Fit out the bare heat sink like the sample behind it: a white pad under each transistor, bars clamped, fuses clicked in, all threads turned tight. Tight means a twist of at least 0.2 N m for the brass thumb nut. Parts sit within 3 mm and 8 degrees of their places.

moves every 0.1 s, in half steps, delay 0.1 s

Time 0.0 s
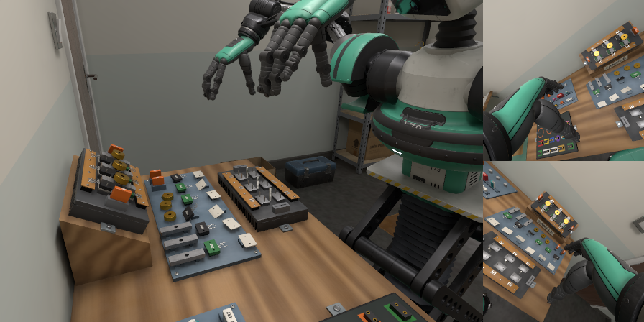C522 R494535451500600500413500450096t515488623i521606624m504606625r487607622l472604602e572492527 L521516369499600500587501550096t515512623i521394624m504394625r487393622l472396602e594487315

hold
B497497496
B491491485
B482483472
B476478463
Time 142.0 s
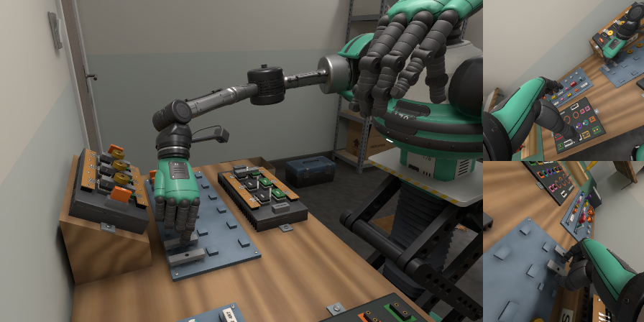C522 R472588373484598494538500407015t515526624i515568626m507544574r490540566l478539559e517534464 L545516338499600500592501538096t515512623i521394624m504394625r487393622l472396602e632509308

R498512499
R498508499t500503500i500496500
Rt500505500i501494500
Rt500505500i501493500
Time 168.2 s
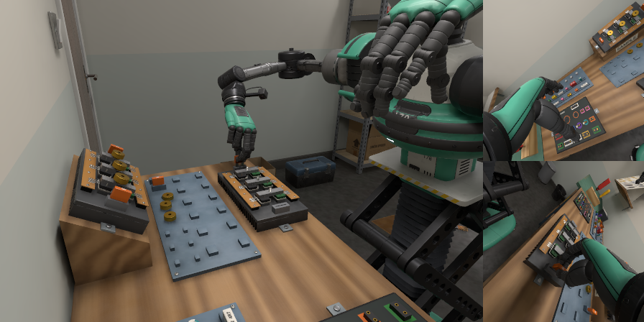C522 R499579450481598490544500410003t515537624i524556625m507555625r490542556l478542551e545527541 L545516337499600500592501538096t515512623i521394624m504394625r487393622l472396602e632509307

R502490504
R502490501
hold
hold
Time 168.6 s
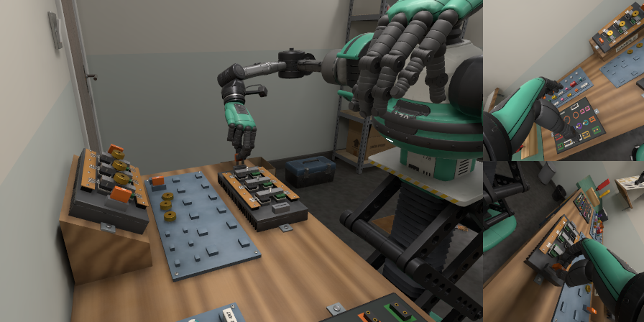C522 R499577451482598491544500410004t516537624i524556625m507555625r490542556l478542551e546527541 L545516338499600500592501538096t515512623i521394624m504394625r487393622l472396602e632509308

hold
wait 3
R501500498
R500502497
R500504497
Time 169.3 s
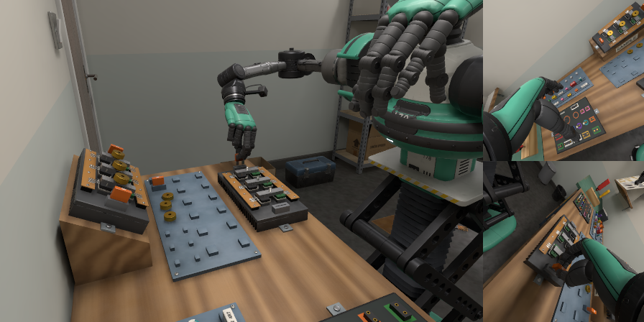C522 R499577450482598491544500410004t516537624i524556625m507555625r490542556l478542551e546527541 L545516338499600500592501538096t515512623i521394624m504394625r487393622l472396602e632509308

R500504497
R500506497
R498508499
R500508500
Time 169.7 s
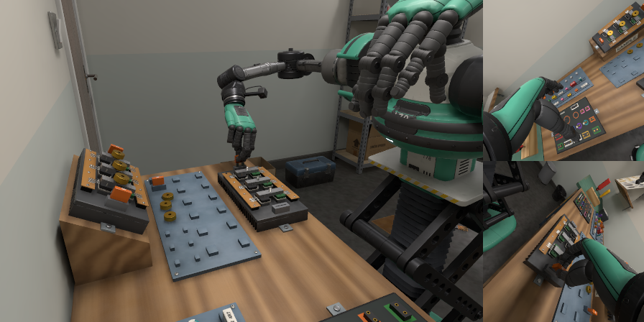C522 R499579450482598491544500410004t516537624i524556625m507555625r490542556l478542551e545527541 L545516338499600500592501538096t515512623i521394624m504394625r487393622l472396602e632509308

R500510500
R502514501
R500518503
R500520503
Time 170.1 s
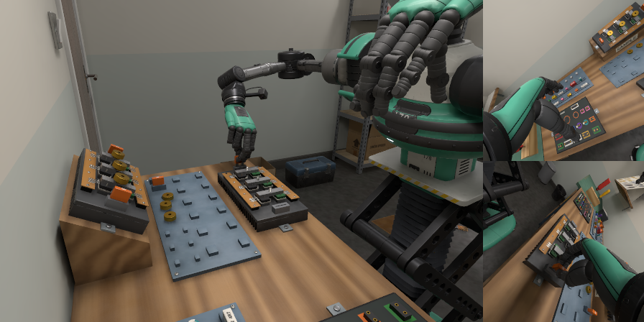C522 R499579449481598490544499410003t515537624i524556625m507555625r490542556l478542551e545527540 L545516338499600500592501538096t515512623i521394624m504394625r487393622l472396602e632509308

R499520502
R499524502
R500526503
hold
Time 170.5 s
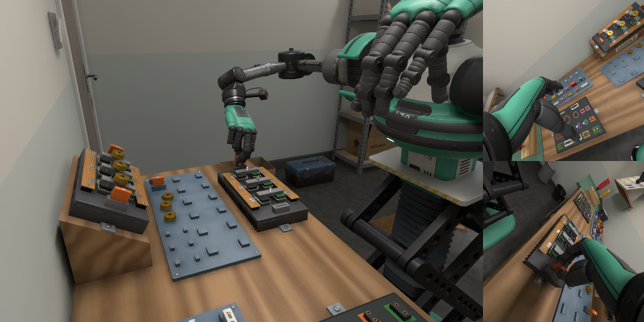C522 R499579449481598490544499410003t515537624i523555624m507554624r490542556l478542551e545527540 L546516338499600500592501538096t515512623i521394624m504394625r487393622l472396602e632509308

hold
hold
R499510504
R500498506
R502492504
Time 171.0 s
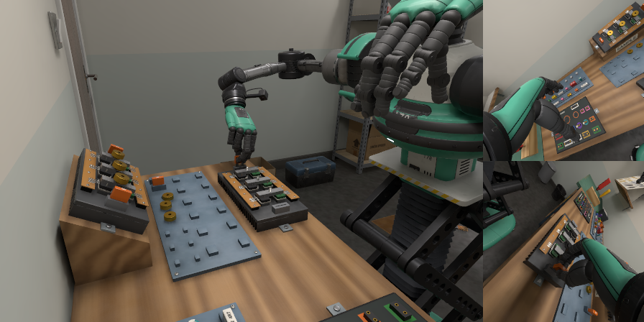C522 R499579450481598490544500410003t515536624i523555624m507554624r490542556l478542551e545527541 L546516337499600500592501538096t515512623i521394624m504394625r487393622l472396602e632509307

R500488503
R502490501
hold
hold
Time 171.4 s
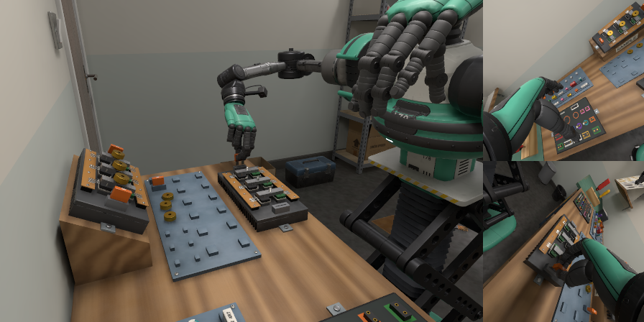C522 R499578450482598491544500410004t515536624i523556625m507555625r490542556l478542551e545527541 L545516338499600500592501538096t515512623i521394624m504394625r487393622l472396602e632509308

hold
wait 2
R500498500
hold
hold
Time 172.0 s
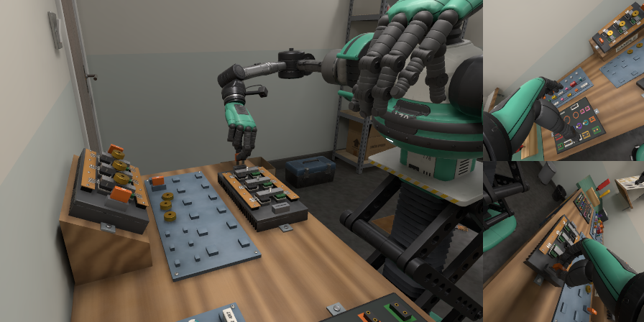C522 R499577450482598491544500410004t515536624i523556625m507555625r490542556l478542551e545527541 L545516338499600500592501538096t515512623i521394624m504394625r487393622l472396602e632509308

hold
R502500504492502504500
R502502507483502504500
R500504506486502504500
R500504500
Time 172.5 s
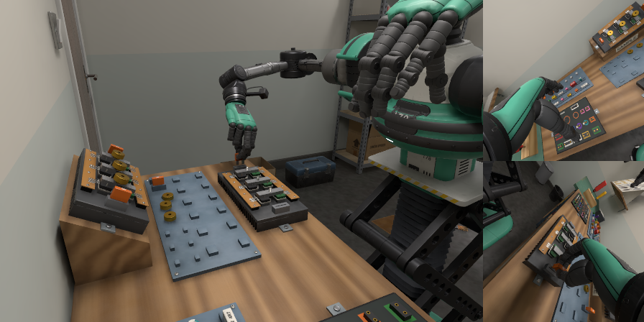C522 R499578451480597485544495410004t515536624i523556625m507555625r490542556l478542551e548526543 L545516337499600500592501538096t515512623i521394624m504394625r487393622l472396602e632509307

R500506497
R498508496
R500510497t501521492r500501500
R502510501
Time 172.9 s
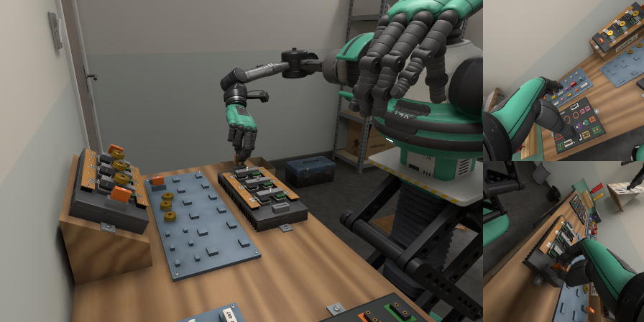C522 R499579450479596483544493410004t515536624i523556625m507555625r490542556l478542551e549527543 L545516337499600500592501538096t515512623i521394624m504394625r487393622l472396602e632509308

R502512501
R502514501
R502516501
R500518503
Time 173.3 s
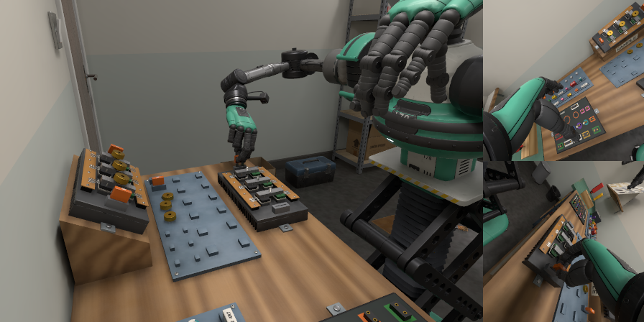C522 R499579450479596483543493410003t514536624i523555624m507555625r490543556l478542551e549527543 L545516338499600500592501538096t515512623i521394624m504394625r487393622l472396602e632509308

R500520503
R500524503t503522492m498490496
R500526500
R500528500
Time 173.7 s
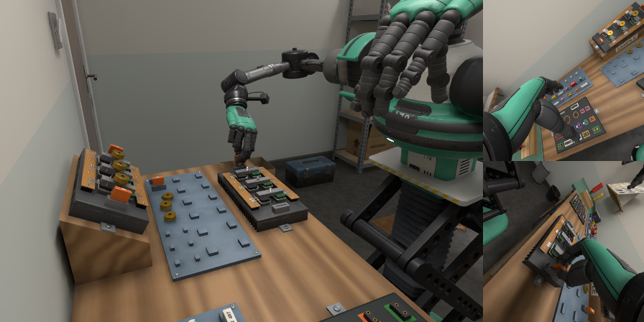C522 R499580450478596482543493410003t514537624i523555624m507554625r490543556l478542551e549527543 L546516338499600500592501538096t515512623i521394624m504394625r487393622l472396602e632509308

R499524502
hold
hold
R499522502t505525489i498490496m500488494
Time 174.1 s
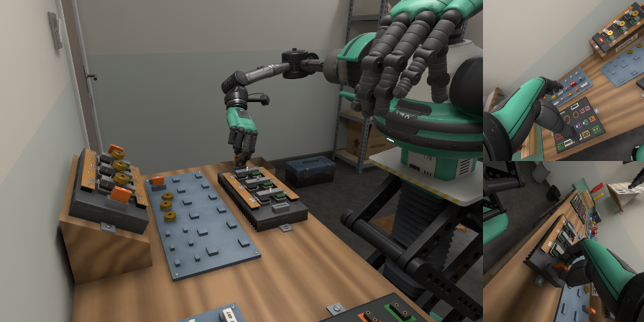C522 R499581450478596482543493410003t513537624i523555624m505555625r490543556l478542551e549527543 L546516338499600500592501538096t515512623i521394624m504394625r487393622l472396602e632509308

R499524502t506536482i497484493m500483490
R499528502t507537481m500482490
R499534502i496483493
R499538502t507537480m500482490
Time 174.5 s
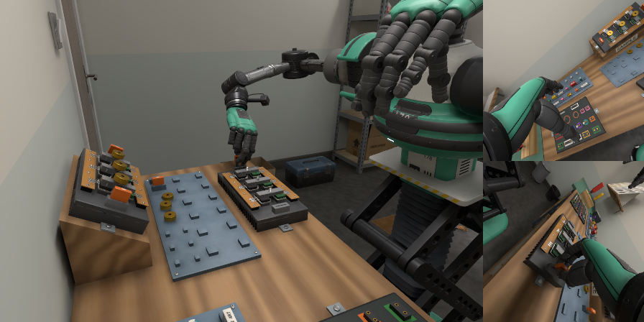C522 R499581450478596482543493410002t513537624i524555624m505555625r490543556l478542551e549527543 L546516338499600500592501538096t515512623i521394624m504394625r487393622l472396602e632509308

R499540502
hold
hold
Rt509533483i501481491
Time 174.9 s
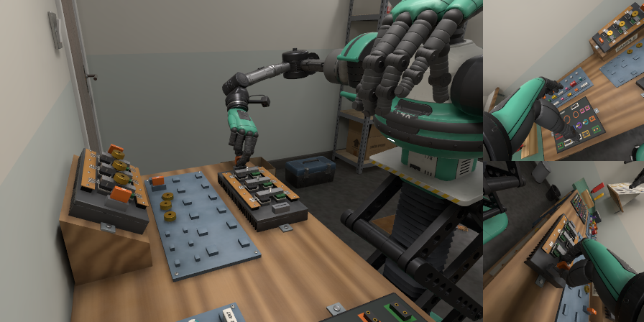C522 R499582450478596482544493410002t511542622i519558626m506559626r490543556l478542551e549527543 L546516338499600500592501538096t515512623i521394624m504394625r487393622l472396602e632509308

hold
R495532503
hold
R496514499
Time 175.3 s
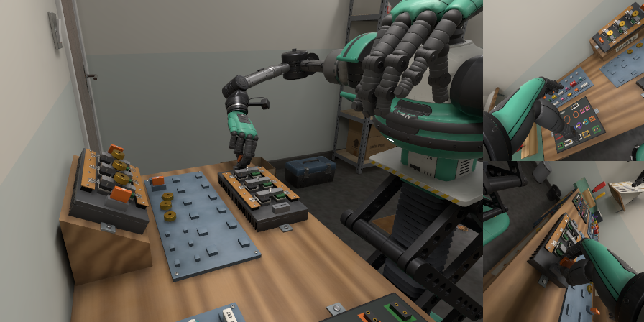C522 R499584450479596482544493410000t512547620i521554624m507555625r490543556l478542551e549527543 L546516338499600500592501538096t515512623i521394624m504394625r487393622l472396602e632509307

R496500502
R496488502
R496484502
R499488502
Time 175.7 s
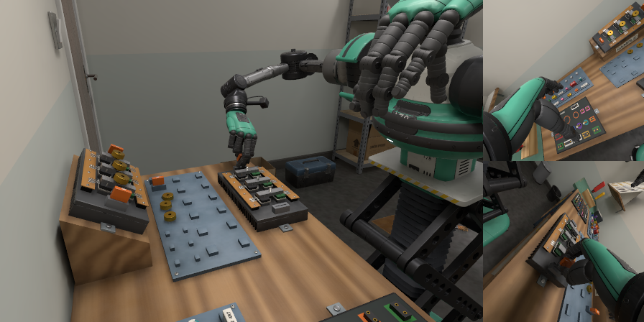C522 R499583450479596483544493410000t512547620i521554624m507555625r490543556l478542551e548527543 L545516337499600500592501538096t515512623i521394624m504394625r487393622l472396602e632509307

R502494501
hold
hold
R500504500t506520490i499488495m498486492
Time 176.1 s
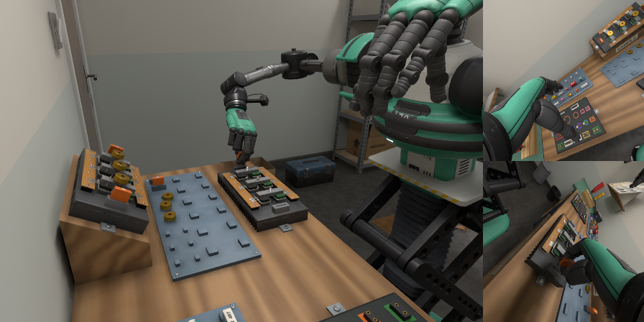C522 R499581450479596483544493410000t512547620i521554624m507555625r490543556l478542551e549527543 L545516338499600500592501538096t515512623i521394624m504394625r487393622l472396602e632509308

Rt502507497i500496499m499495498
Rt500499500i500501500m501500500
Rm503501500
Rt501499499i499501499m501501499
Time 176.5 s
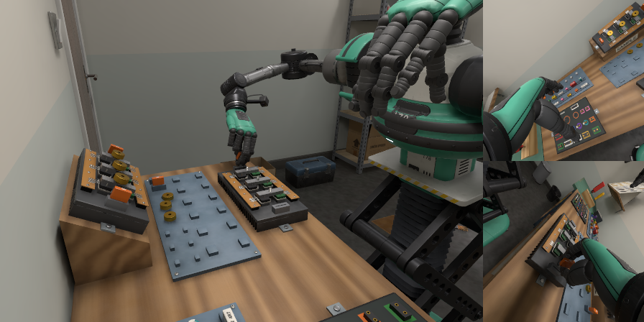C522 R499582450479596483544493410000t511545621i522556624m506557626r490543556l478542551e549527543 L545516338499600500592501538096t515512623i521394624m504394625r487393622l472396602e632509308

Rt501498500i500502500m500502499
Rt501493501i500506500m500507499r500499501l500499501
Rt503487503i501509501m500508500r500500503l501498504
Rt503488503i502507501m500506500r500499504l500499503
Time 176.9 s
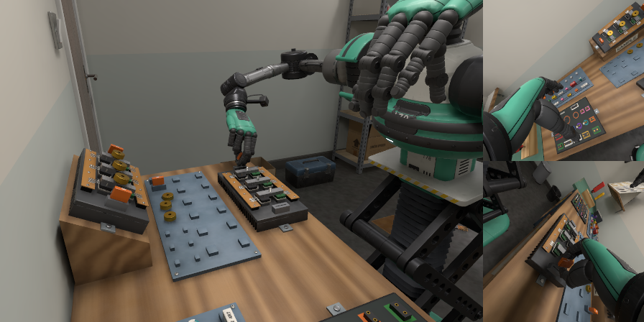C522 R499582450479596483544493410005t512540621i521560624m507561625r490542557l478542551e549527543 L545516338499600500592501538096t515512623i521394624m504394625r487393622l472396602e632509308

Ri502503501m500502500r500497505l501498505
Rt501496501r500498506l500500503
Rl500500503
Rr500501503l500500502
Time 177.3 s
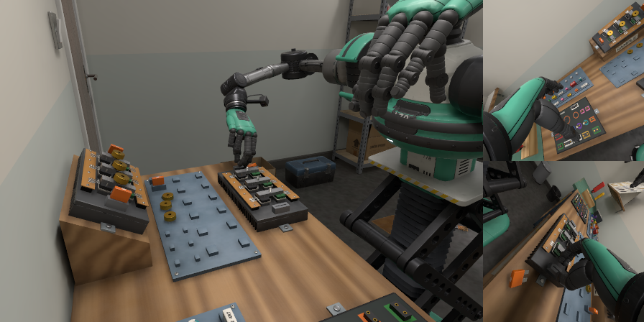C522 R499582450479596483544493410020t515530624i524565625m507565625r490540563l478540557e549527543 L545516338499600500592501538096t515512623i521394624m504394625r487393622l472396602e632509308

Rr500500502
hold
R500496500l501500501
R500482500
R500468500
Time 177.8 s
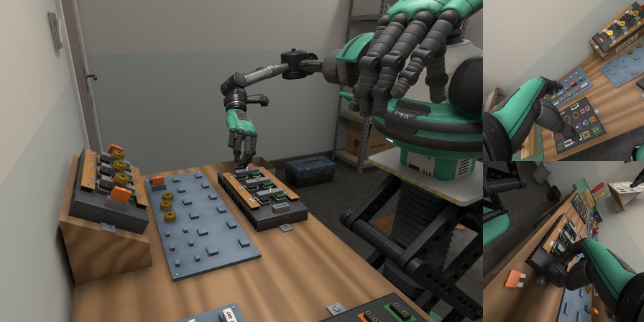C522 R499581450479596483544493410020t515530624i524565625m507565625r490540566l478540559e549527543 L545516338499600500592501538096t515512623i521394624m504394625r487393622l472396602e632509308

R500466500l500499501
R500474500
R500484500
hold
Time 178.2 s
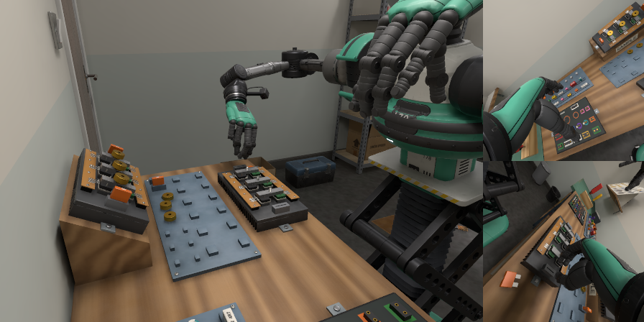C522 R499576450479596483544494410020t515530624i524565625m507565625r490540566l478539560e549526543 L545516338499600500592501538096t515512623i521394624m504394625r487393622l472396602e632509308

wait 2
Rt500498501i500502501m499499500
Rt500490502i499512502m499493496
Rt500476502i497527502m498479476
Rt500466500i495534499m500479459
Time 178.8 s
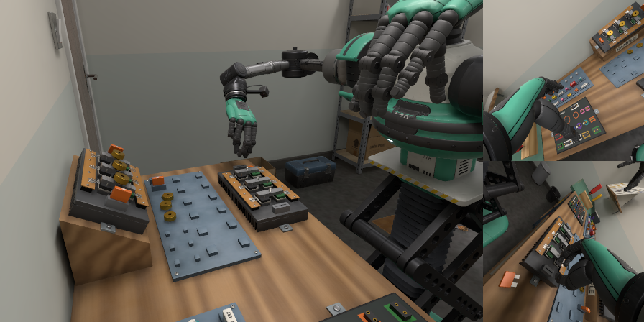C522 R499575450479596483543493410024t514527625i523568626m506563624r490540566l478539560e549526543 L545516338499600500592501538096t515512623i521394624m504394625r487393622l472396602e632509308

Rt501468497i495528496m500488461
Ri495515496m501498477
Ri496505498m501500491
Rm500500495
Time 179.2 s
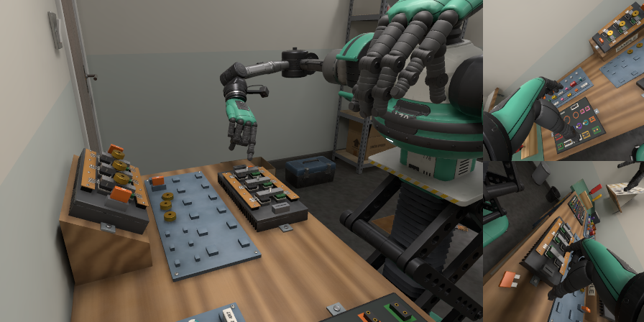C522 R499575450479596483543493410067t515490624i518603625m506543580r490540566l478539560e549526543 L545516338499600500592501538096t515512623i521394624m504394625r487393622l472396602e632509308

Rm500501496
R505502507497494503500t500505501i500494501
R513504522492486509500t500511501i500489501
R520506538489480517500t500513501i500488501
